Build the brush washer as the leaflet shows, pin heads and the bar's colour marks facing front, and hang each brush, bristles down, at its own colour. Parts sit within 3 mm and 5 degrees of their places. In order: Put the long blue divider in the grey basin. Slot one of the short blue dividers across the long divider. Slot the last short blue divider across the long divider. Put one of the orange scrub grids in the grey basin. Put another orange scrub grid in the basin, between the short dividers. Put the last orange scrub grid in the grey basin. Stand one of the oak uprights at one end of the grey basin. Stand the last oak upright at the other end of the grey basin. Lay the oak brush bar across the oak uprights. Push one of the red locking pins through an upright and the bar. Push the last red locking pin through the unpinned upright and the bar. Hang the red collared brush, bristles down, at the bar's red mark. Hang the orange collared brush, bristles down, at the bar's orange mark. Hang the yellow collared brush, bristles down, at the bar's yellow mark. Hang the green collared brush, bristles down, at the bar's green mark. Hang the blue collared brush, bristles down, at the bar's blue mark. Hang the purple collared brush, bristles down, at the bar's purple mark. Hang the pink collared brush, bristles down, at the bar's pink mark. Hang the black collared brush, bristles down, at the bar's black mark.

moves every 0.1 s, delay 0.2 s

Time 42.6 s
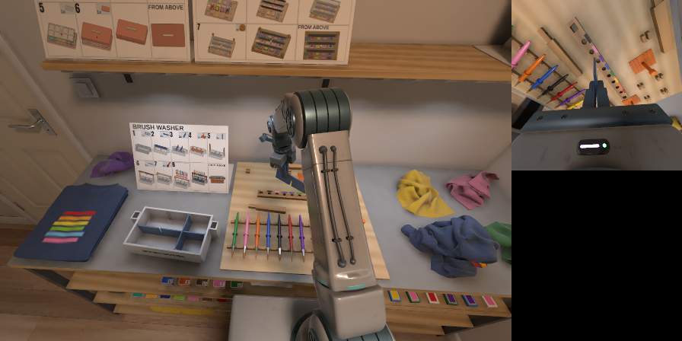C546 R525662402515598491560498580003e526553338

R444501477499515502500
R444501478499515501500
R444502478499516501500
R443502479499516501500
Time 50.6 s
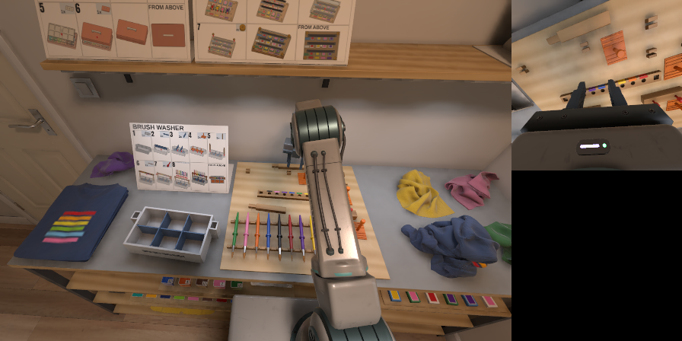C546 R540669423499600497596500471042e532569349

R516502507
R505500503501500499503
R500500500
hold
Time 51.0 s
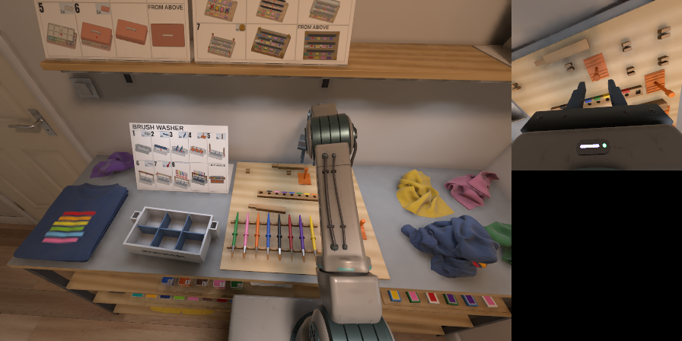C546 R556670430499600500595501469042e540575352

hold
hold
hold
R499510500
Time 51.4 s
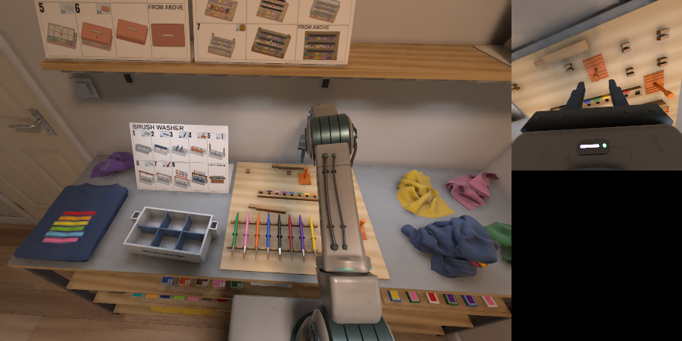C546 R556670430500600500595500470045e540575352

R499519500
R499525500
R500521500
R500519499
R500515500
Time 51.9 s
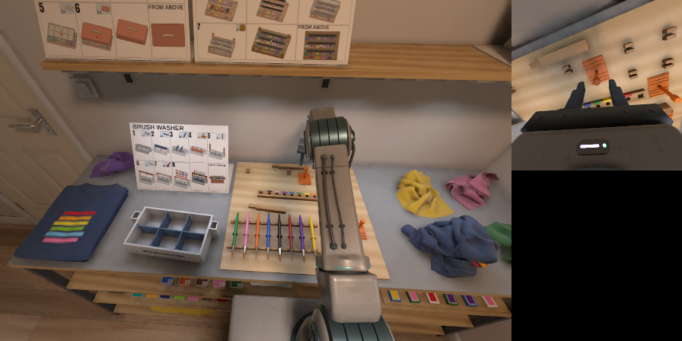C546 R556675430500600500595500470045e540578353

R500510500
hold
hold
R500500500500500501460
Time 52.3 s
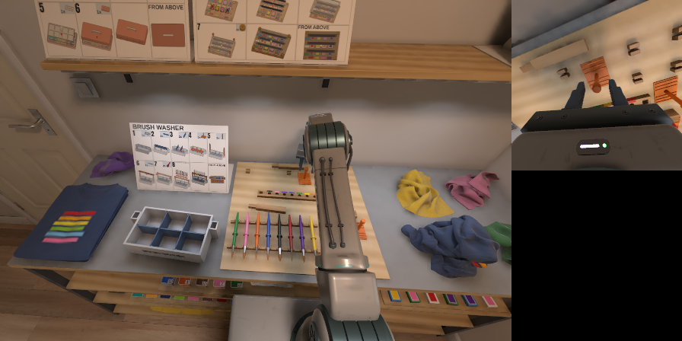C546 R556682430500600500595500470045e540582355

R500500500500500501460
R500500500500500500460
R500499500500500500484
hold
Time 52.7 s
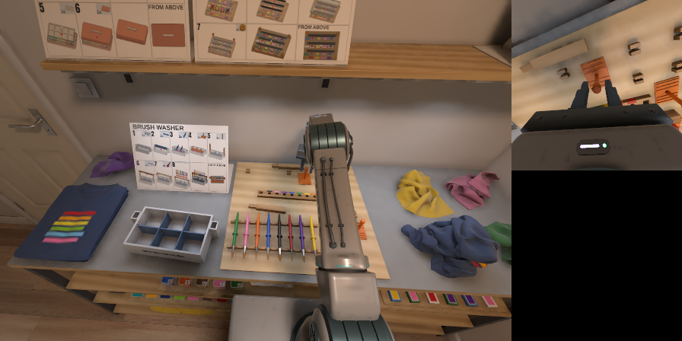C546 R556683430499600500595501469015e541582355

hold
hold
hold
hold
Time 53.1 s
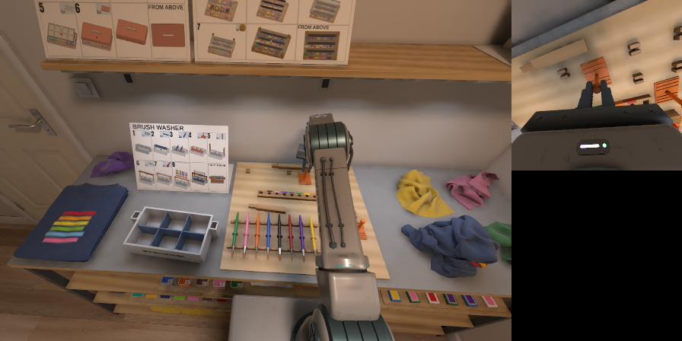C546 R556683430499600500595501469014e540582355

hold
R499485499
R495471496500498500500
R482464487501493500500
R469470476500489500500
R458478469500485499500
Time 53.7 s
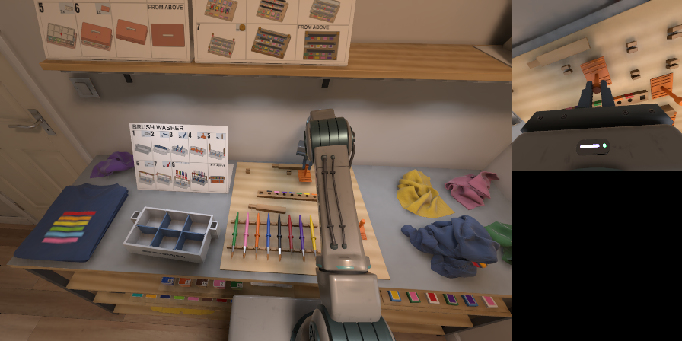C546 R555675429499600501596501471014e540578353

R456484466499484499500
R454489465499483500500
R454489465499483500500
R454489465500483500500
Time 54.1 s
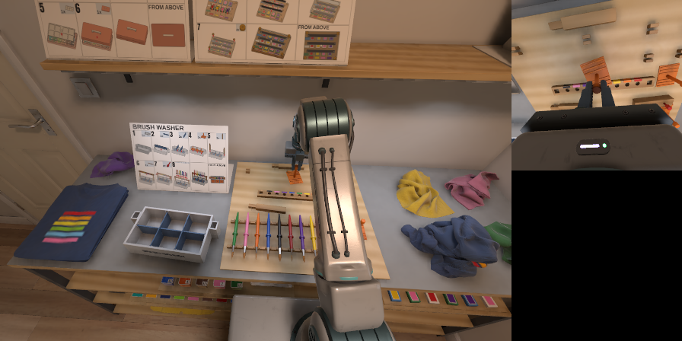C546 R538667417500600501600501491014e532562345

R453490465500483500500
R454492465500483500500
R454493465499483500500
R453494465499483500500
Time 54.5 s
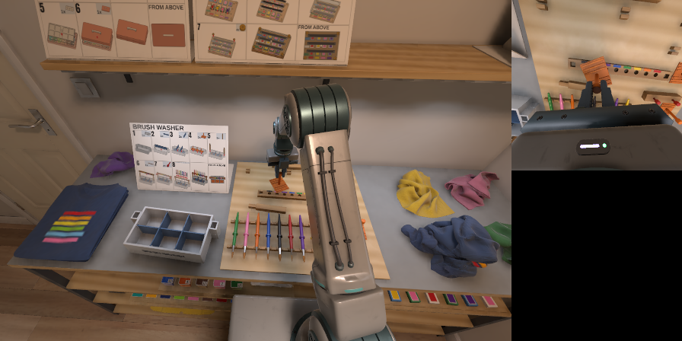C546 R520663403499600501599500515014e525550335

R453495465499483500500
R453496465500483500500
R454497465500483500500
R454498464500483501500
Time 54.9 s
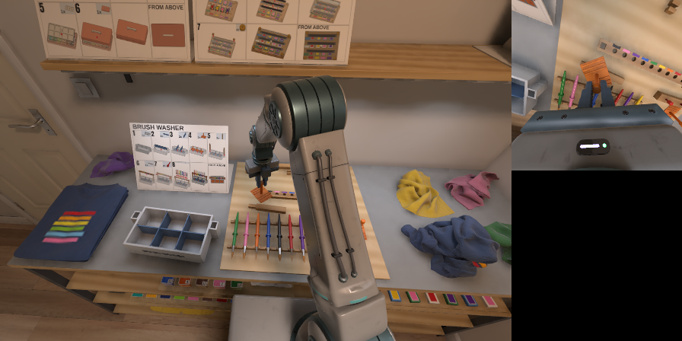C546 R501661389500600500592500538014e518544327

R454499465500483500500e481493482
R453499465500483500500e480495482
R452499465499483500500e481496484
R453500464499483500500
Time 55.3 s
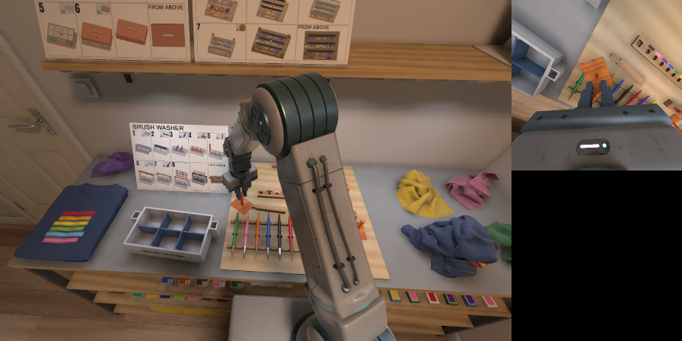C546 R483660375500600501581500559014e511540319

R454501465500483500500
R454501465500483500500
R453501465500483501500
R454502465500483501500
